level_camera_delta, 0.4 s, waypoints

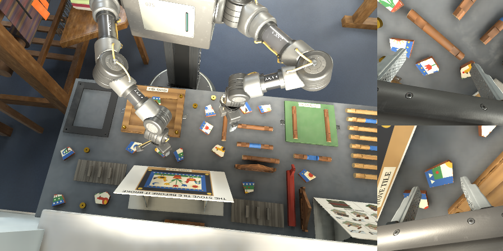R -114 1113 311, 0 100 1, -65 -1 76, 69. L 180 1057 435, 0 100 1, 33 1 -94, 110. Base. Camera 1179, 1 94 35, 100 -1 0

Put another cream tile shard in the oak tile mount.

R498545499499499500500 L500500500 B500500500
